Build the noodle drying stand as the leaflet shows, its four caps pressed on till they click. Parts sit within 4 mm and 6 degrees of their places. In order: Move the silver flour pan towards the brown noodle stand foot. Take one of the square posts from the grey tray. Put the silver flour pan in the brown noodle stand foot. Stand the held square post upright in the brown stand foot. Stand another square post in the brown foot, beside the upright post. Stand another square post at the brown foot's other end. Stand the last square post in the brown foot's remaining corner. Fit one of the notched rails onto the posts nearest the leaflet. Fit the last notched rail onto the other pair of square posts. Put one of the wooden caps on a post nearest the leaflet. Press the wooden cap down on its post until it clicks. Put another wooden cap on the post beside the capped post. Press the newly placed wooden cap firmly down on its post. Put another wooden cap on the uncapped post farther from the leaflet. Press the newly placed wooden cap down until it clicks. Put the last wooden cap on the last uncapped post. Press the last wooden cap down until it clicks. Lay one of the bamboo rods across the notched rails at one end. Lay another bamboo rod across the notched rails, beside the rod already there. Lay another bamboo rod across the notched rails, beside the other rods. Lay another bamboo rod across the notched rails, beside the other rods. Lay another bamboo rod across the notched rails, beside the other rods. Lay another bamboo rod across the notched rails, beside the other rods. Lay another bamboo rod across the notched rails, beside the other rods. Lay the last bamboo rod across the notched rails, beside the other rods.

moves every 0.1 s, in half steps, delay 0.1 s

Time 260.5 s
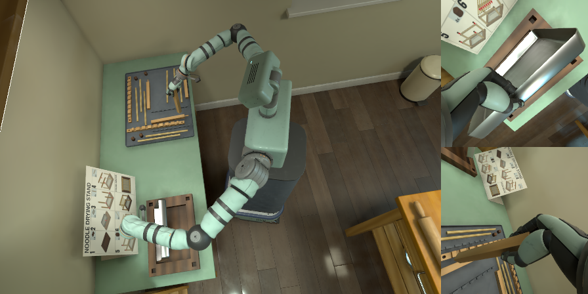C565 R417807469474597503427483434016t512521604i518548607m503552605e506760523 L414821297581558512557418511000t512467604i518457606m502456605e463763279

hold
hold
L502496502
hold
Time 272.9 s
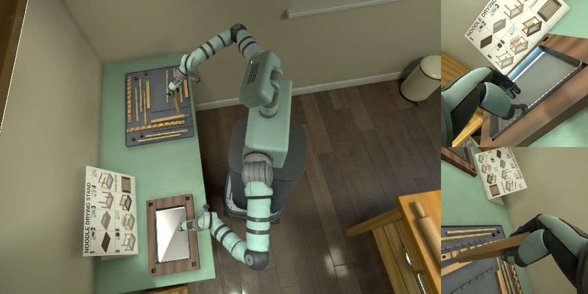C565 R417807469474597503427483434016t512521604i518548607m503552605e505760523 L436852303481598501597518518025t513479604i517441605m503442605e516778263

L560474454506462516500e585498508
L567486425499456510500e583490510
L574504414496454502500e580492514
L580518412498454496500e572494519
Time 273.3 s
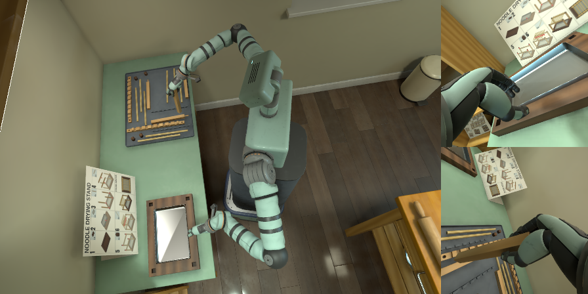C565 R417807469474596503427482434016t512521604i518548607m503552605e505760523 L448847294471596499586527543030t513482604i517439605m503440605e534778264

L586530417499454492500e564498522
L591540427503456490500e559502524
L593550440507456487500e553508527
L594560450509456485500e547516529
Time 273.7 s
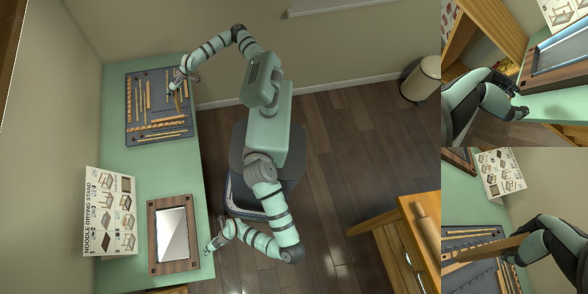C565 R417807469474597503427483434016t512521604i518548607m503552605e505761523 L466854276478597491568522570030t513482604i517439605m503440605e548776268

L593570465513456487500e537524530
L588580479519456488500e527532531
L580586496523456488500e520540534
L571592511525456487500e510548535
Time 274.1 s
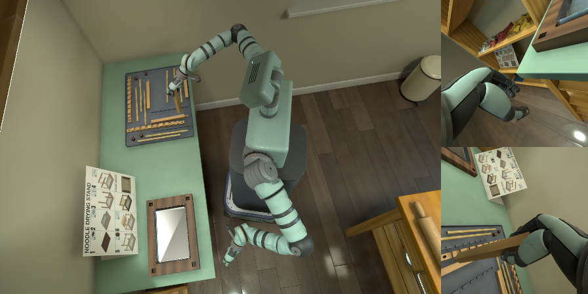C565 R417807469474596503427483434016t512521604i518548607m503552605e505761523 L487870268490599496543508590030t513482604i517439605m503440605e557781275

L561596526527458489500e502554536
L548598539529458491500e492558537
L537598551529458491500e482564540
L528598560529460491500e474564543
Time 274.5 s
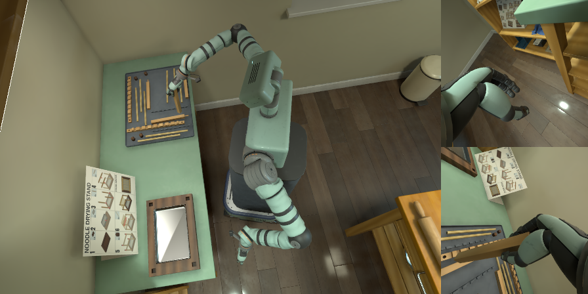C565 R417807469474596503427482434016t512521604i518548607m503552605e505760523 L500892274496599515511485598030t513482604i517439605m503440605e558793283

L521596568527460489500e466566544
L513592573525460487500
L508588578522460484500
L504584576520458480500
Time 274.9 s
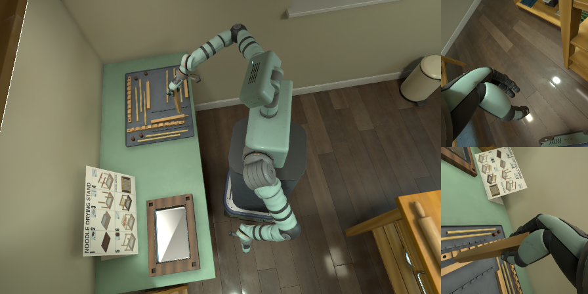C565 R417807469474596503427483434016t512521604i518548607m503552605e505761523 L505914289495594534479465591030t513482604i517439605m503440605e550808294

L502578564512456475500
L501566550505456473500
L501550534499462474500
L500532518494470477500
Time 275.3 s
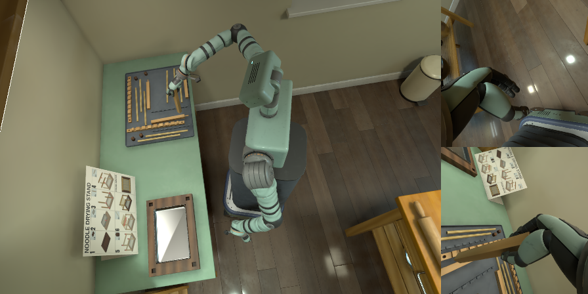C565 R417807469474596503427482434016t512521604i518548607m503552605e505760523 L506932304498590543444463574030t513482604i517439605m503440605e534821307

L501514508495484486500
L502502500
hold
hold
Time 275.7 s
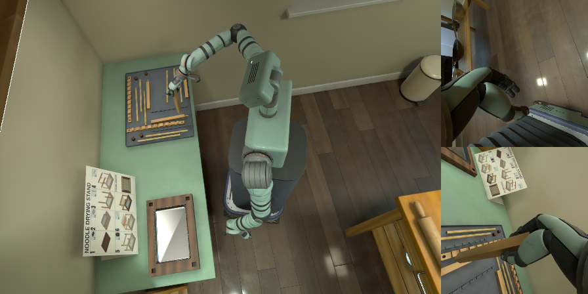C565 R417807469474597503427483434016t512521604i518548607m503552605e505760523 L506936307501591541431472566030t513482604i517439605m503440605e524825312

hold
L500498498
B500500502
B500500506
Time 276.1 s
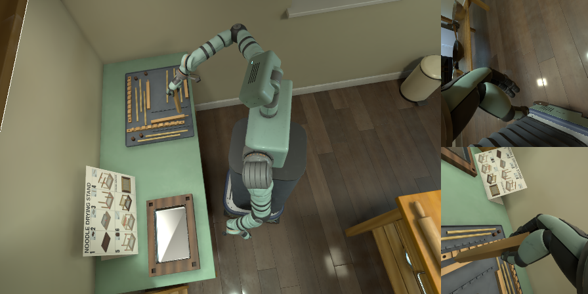C565 R417807469474596503427482434016t512521604i518548607m503552605e505760523 L506937307502591540431472567030t513482604i517439605m503440605e524825312

B501499512
B501499519
B501499525
B502498532
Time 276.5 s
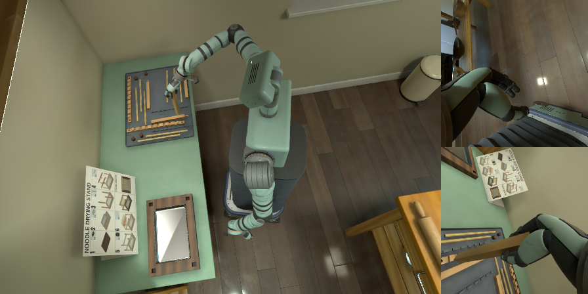C565 R414807466474596502430482431016t512521604i518548607m503552605e500760522 L509937306500591540429472564030t513482604i517439605m503440605e527825313

B502498538
B502498543
B502498549
B502497554
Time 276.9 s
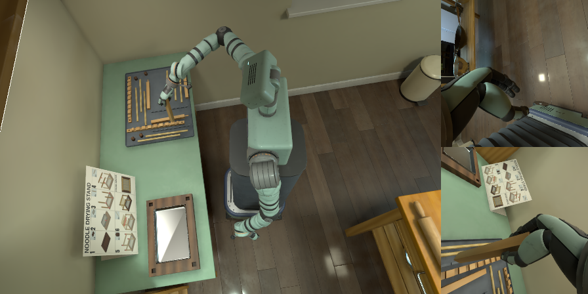C565 R406807453474597499438483424016t512521604i518548607m503552605e485761519 L518936306496591540422472556030t513482604i517439605m503440605e535825314

B503497559
B503497563
B503497567
B503496571
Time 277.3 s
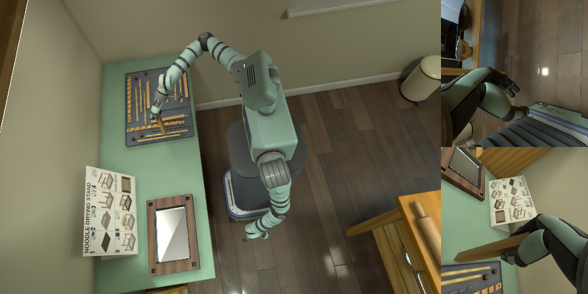C565 R396807431474597494453483414016t512521604i518548607m503552605e462760510 L533936306488591539413472541030t513482604i517439605m503440605e549825317

B503496575
B504496577
B504496579
B504496581
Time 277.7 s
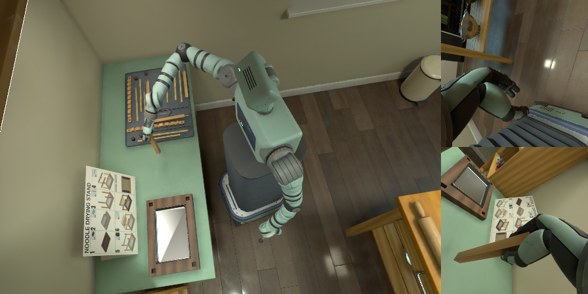C565 R389807401476597489474483405016t512521604i518548607m503552605e436760493 L552936311480591535406472520030t513482604i517439605m503440605e564825325

B504496582
B504496583
B504496582
B504496582
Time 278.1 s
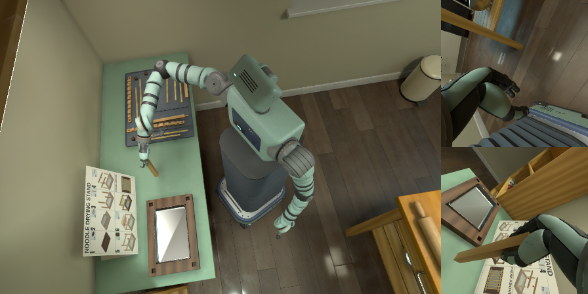C565 R390807367480597483499483402016t512521604i518548607m503552605e412760468 L570936321472591529404472495030t513482604i517439605m503440605e578825338

B504496582
B504497581
B503497578
B503496575
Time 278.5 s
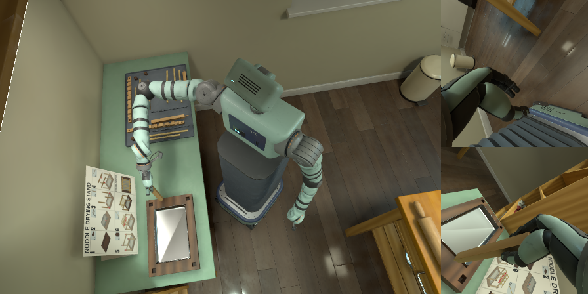C565 R399807335485597479523483404016t512521604i518548607m503552605e395760438 L585936335465591521408472471030t513482604i517439605m503440605e589825354

B503496573
B503497570
B503497566
B503497561
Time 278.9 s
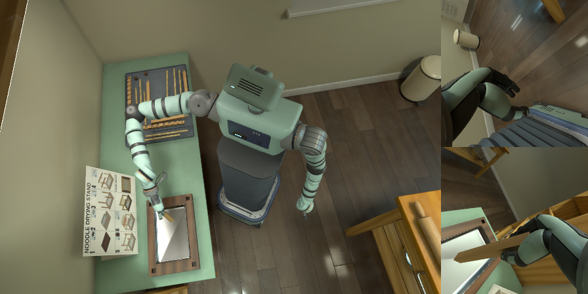C565 R415807308490597476544483412016t512521604i518548607m503552605e387760408 L595936351462591512417472451030t513482604i517439605m503440605e595825370

B503497557
B503497552
B502497546
B502498541
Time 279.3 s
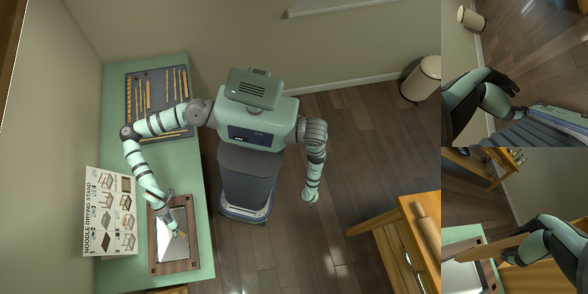C565 R431807290495597474559483421016t512521604i518548607m503552605e385760383 L601937365460591505427472437030t513482604i517439605m503440605e597825383

B502499535
B501499529
B501499523
B501499516
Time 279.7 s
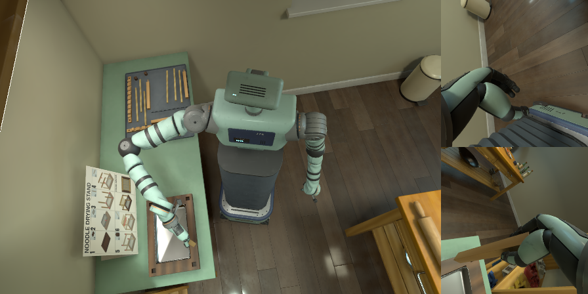C565 R442807281497597474568483429016t512521604i518548607m503552605e387760368 L603936374460591501435472430030t513482604i517439605m503440605e597825392

B500499509
hold
hold
hold
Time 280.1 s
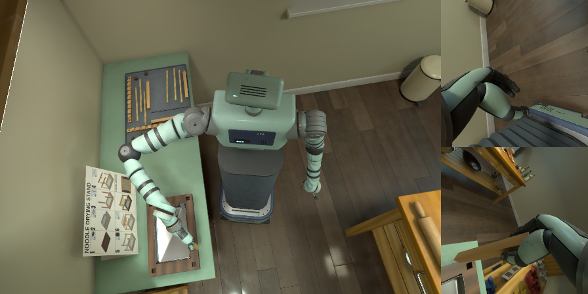C565 R446807278498597474570483431016t512521604i518548607m503552605e387760364 L603936376460591499437472428030t513482604i517439605m503440605e597825394

hold
R498498498500502500500
R477500488500510500500
R454504479500522502500
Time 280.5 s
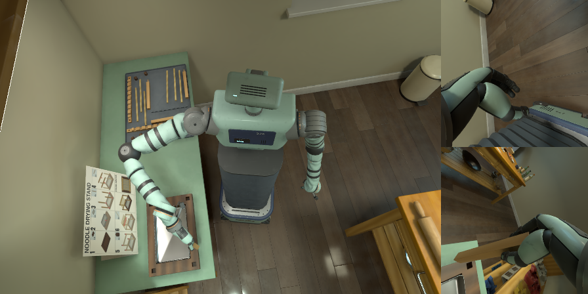C565 R445807278498597474570483430016t512521604i518548607m503552605e387761364 L603937376460591499437472428030t513482604i517439605m503440605e597825394

R435508468500532502500
R422510460500538502500
R413512454502542504500
R407512453502544504500
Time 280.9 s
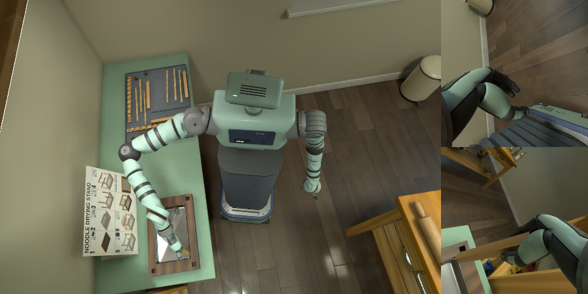C565 R431810271492597476553484417016t512521604i518548607m503552605e387761364 L603936376460591499437472428030t513482604i517439605m503440605e597825394

R407512451502546504500
R409512451502546502500
R409512453502544502500
R413510456502542504500
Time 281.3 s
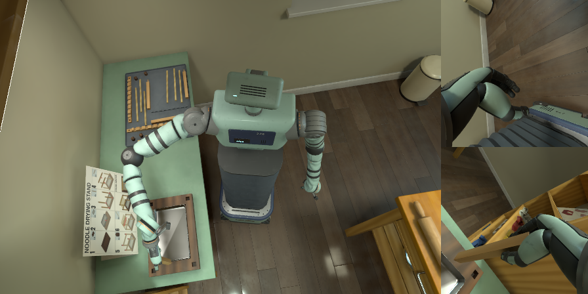C565 R410814260484597483522487403016t512521604i518548607m503552605e390764360 L603936376460591499437472428030t513482604i517439605m503440605e597825394

R428508463502536504500
R445508471502528504500
R468516485500516502500
R492522497
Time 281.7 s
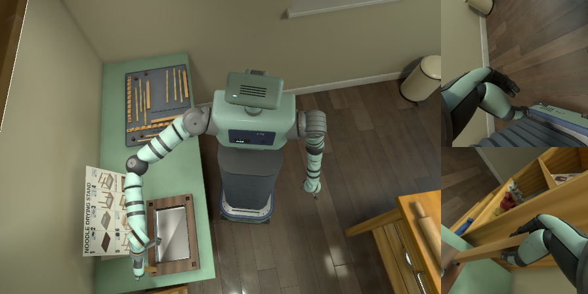C565 R394817252479597491496490401016t512521604i518548607m503552605e395767352 L603936376460591500437472428030t513482604i517439605m503440605e597825394

R500514502
hold
hold
hold
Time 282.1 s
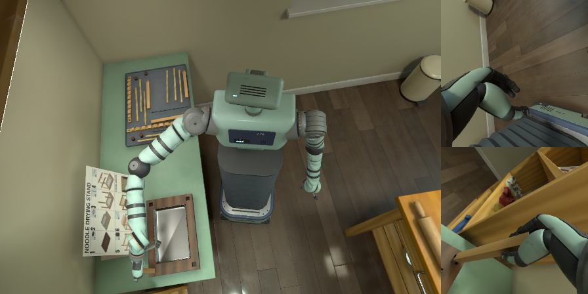C565 R392821252479597491494490401016t512521604i518548607m503552605e397769351 L603936376460591499437472428030t513482604i517439605m503440605e597825394

hold
R502496502
R504494500
hold
hold
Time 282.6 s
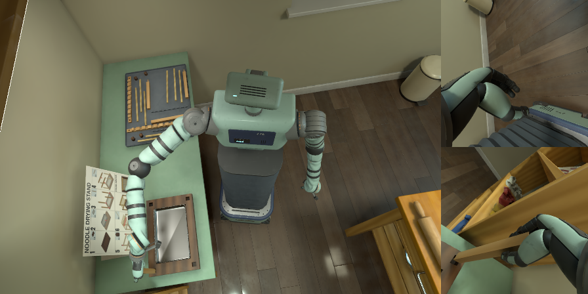C565 R393821251478597491494490401016t512521604i518548607m503552605e397769351 L603936376460591499437472428030t513482604i517439605m503440605e597825394

R502496502
hold
R502498504
R499506506
R497514506500498502500
R497516506
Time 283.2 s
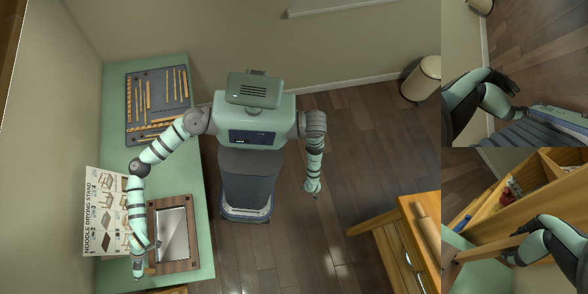C565 R392822252478597491494490401016t512521604i518548607m503552605e397769351 L603936376460591499437472428030t513482604i517439605m503440605e597825394

R500512504500498500500
R502508502
R502510502
R502514502
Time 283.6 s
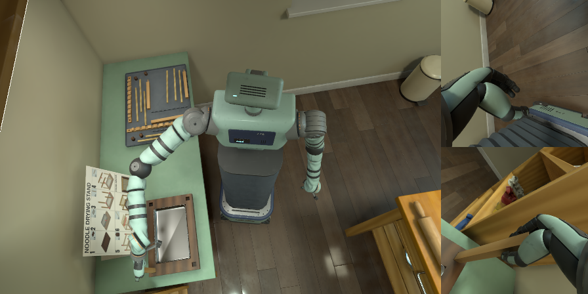C565 R392826252478597491495490401016t512521604i518548607m503552605e397771351 L603936376460591500437472428030t513482604i517439605m503440605e597825394

R502518502
R500520502
R500518502
R502510504
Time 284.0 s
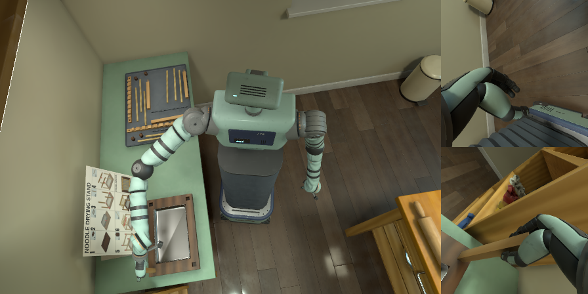C565 R392831252478597491495490401016t512521604i518548607m503552605e399773350 L603937376460591500437472428030t513482604i517439605m503440605e597825394

R502504504
hold
hold
hold
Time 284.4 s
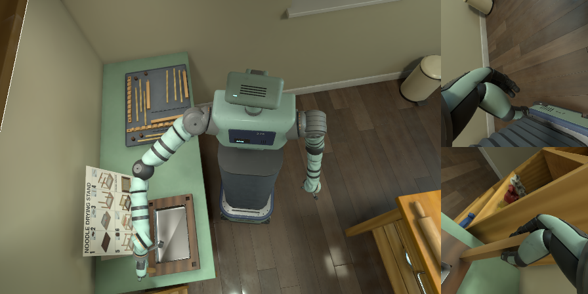C565 R392832252478597491495490401016t512521604i518548607m503552605e399774350 L603937376460591499437472428030t513482604i517439605m503440605e597825394

R500498500
hold
Rt502508498i499492498
Rt501503499i500497499
Rt500499500i500501500
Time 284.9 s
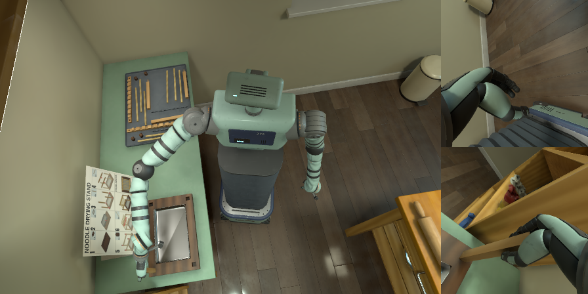C565 R392832252478597491495490401017t512521604i518549607m503552605e399774350 L603937376460591499437472428030t513482604i517439605m503440605e597825394

R500496502t500499500m500502500
Rt500499500i500504500m500503500
Rt500499500i500504500m500504500
Rt501496500i500508499m500505500
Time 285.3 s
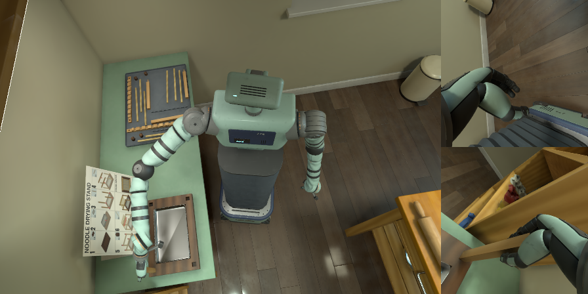C565 R392832252478597491495490401021t512518604i518548607m503554605e399774350 L603937376460591500437472428030t513482604i517439605m503440605e597825394

R500482502t501490500i500518498m500510500
R500464502t501488500i499521497m500512500
R502448502t500493500i500515498m500509500
R502438502t500499500i500506500
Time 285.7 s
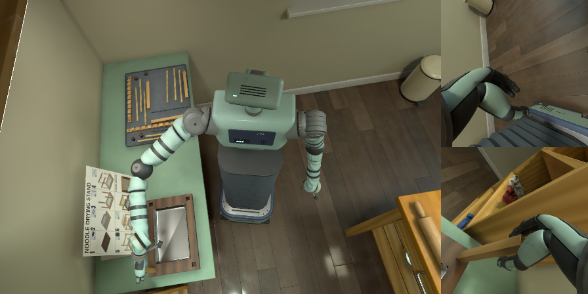C565 R392827252478597491495490401044t513509605i518566605m503565605e398773351 L603936376460591500437472428030t513482604i517439605m503440605e597825394

R500434502t500503500
R502434502i500499500
R502442502
R500454502e494474499
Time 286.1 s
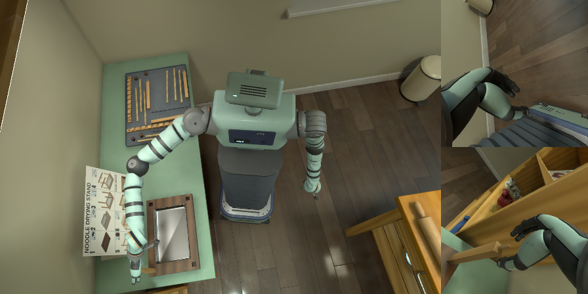C565 R392814252478597491495490401045t513510605i518568605m503568605e396767352 L603936376460591499437472428030t513482604i517439605m503440605e597825394

R502472502
hold
hold
hold
R490478523507492511500t500505500i500495500m500495500
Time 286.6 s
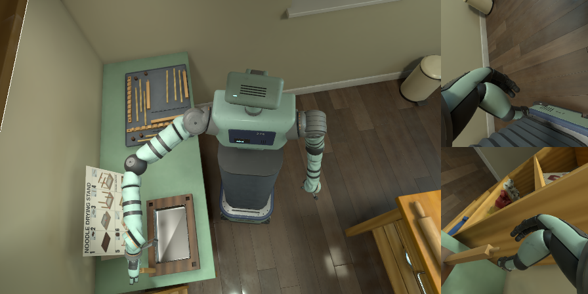C565 R392809252478597491495490401045t513511605i518568605m503568605e395763352 L603937376460591499437472428030t513482604i517439605m503440605e597825394

R479462546516482522500
R473460567523474530500t500505500m500495500
R468466580528470535500t500501500i500500501m500499500
R465480590532464539500t500509498i500494499m500497499
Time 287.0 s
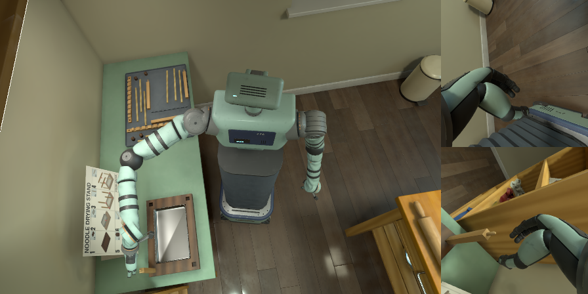C565 R387804261464593498508500400036t513515605i518563605m503563605e390757357 L603936376460591499437472428030t513482604i517439605m503440605e597825394

R463494596536462539500t500501500i500498500m500499500
R466504602538460534500t500507499i500494499m500497500
R469512608539460532500t500498501i500501501m500500501
R471516611539458530500
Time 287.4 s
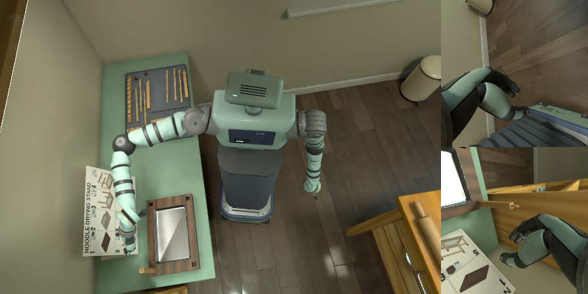C565 R379802281439579505531530410029t513519604i518560605m503561605e384749370 L603936376460591499437472428030t513482604i517439605m503440605e597825394

R473518615541456526500
R478520619541456524500i500501500
R480520621540456522500
R484522624542456518500
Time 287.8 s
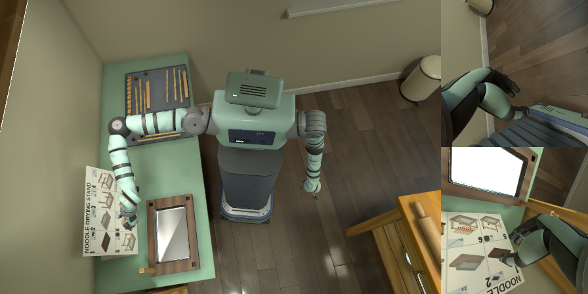C565 R372806306422562502548561437031t513518605i518561606m503561606e382740386 L603936376460591499437472428030t513482604i517439605m503440605e597825394

R488522626542456516500
R490522624539456512500
R492524625541456510500
R496524625541456506500
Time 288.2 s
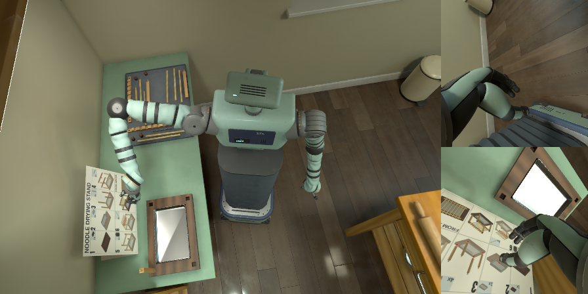C565 R369811333416553490553581476031t513518605i518561606m503561606e385727399 L603936377460591499437472428030t513482604i517439605m503440605e597825394

R500522625539456504500
R504522624538456502500e527458531
R508524624538458498500e525466526
R510524624538458496500e522468516
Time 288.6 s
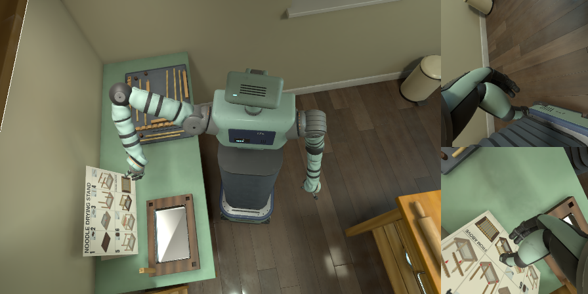C565 R368816360419554477551584519031t513518605i518561606m503561606e391716407 L603936377460591499437472428030t513482604i517439605m503440605e597825394

R512524623538460496500e517474508
R516524619535460492500
R518524619535460490500
R520524619535462488500
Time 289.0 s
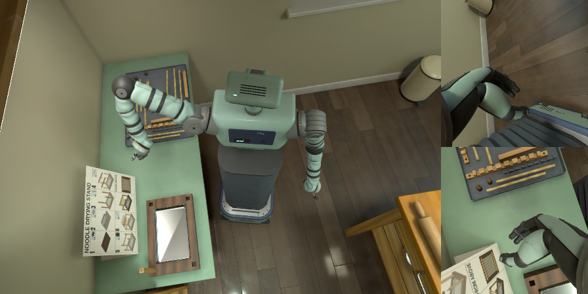C565 R371823387430564468541572556031t513518605i518561606m503561606e395710410 L603936377460591499437472428030t513482604i517439605m503440605e597825394

R524526618533464487500
R528526616533466485500
R529526614532466483500
R531528611532466483500
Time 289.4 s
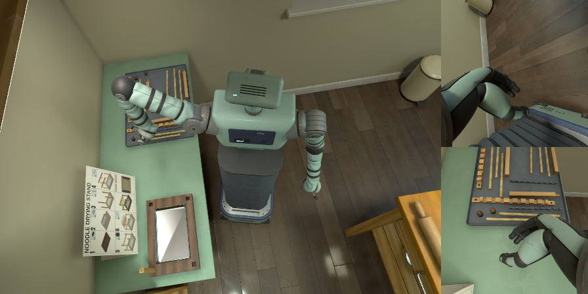C565 R377829413447578468527552581031t513518605i518561606m503561606e394711408 L603936377460591499437472428030t513482604i517439605m503440605e597825394

R533530611532466481500
R537532609530468479500
R537536607530470477500
R538544601528472477500
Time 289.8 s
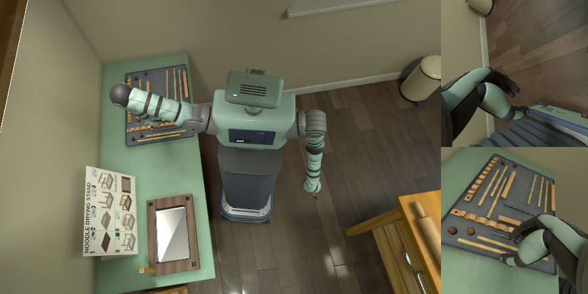C565 R385837438467591476509528595031t513518605i518561606m503561606e388722408 L603936377460591499437472428030t513482604i517439605m503440605e597825394

R540552595528474475500
R539558587526476477500e479604506
R536562577522480480500e486612503
R528558560518484482500
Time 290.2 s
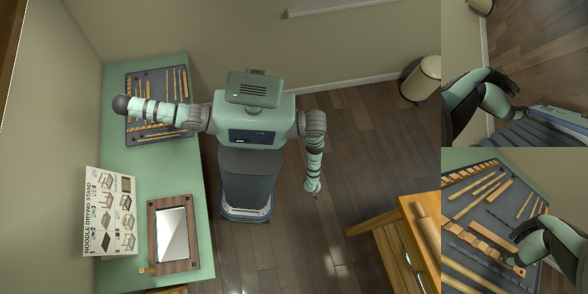C565 R394849460489599490492509599031t513518605i518561606m503561606e382742409 L603936377460591499437472428030t513482604i517439605m503440605e597825394

R522552544515486486500
R514542523507492493500
R507530505
R502514496
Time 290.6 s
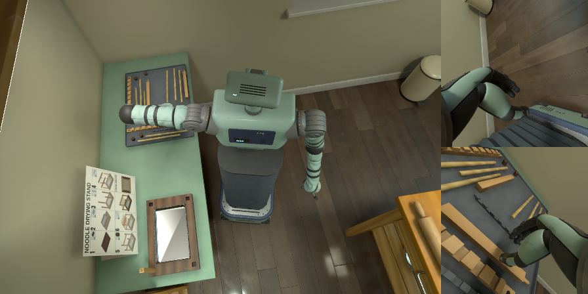C565 R399861471500600499482501598031t513518605i518561606m503561606e382760410 L603936377460591499437472428030t513482604i517439605m503440605e597825394

hold
R502498498502500500500
hold
hold
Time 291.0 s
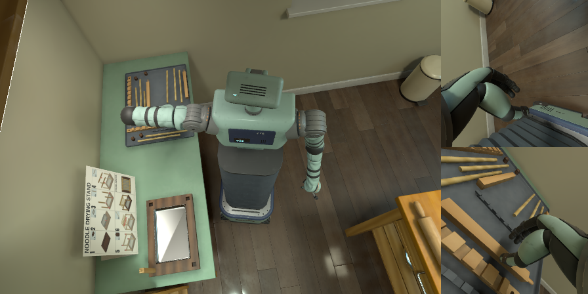C565 R399863471500600500482500598031t513518605i518561606m503561606e382763410 L603936377460591499437472428030t513482604i517439605m503440605e597825394

hold
hold
R500496496
R499496494
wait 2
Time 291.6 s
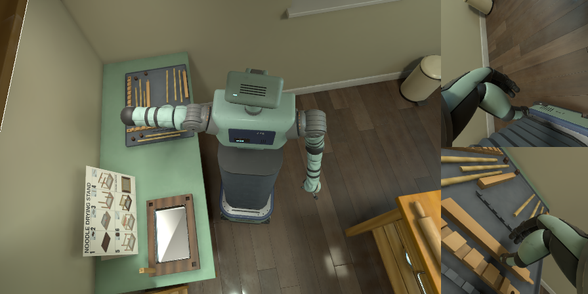C565 R399863470500600500482500598031t513518605i518561606m503561606e382763409 L603936377460591499437472428030t513482604i517439605m503440605e597825394

hold
R496506496
R492516497
R492522497
R496524498
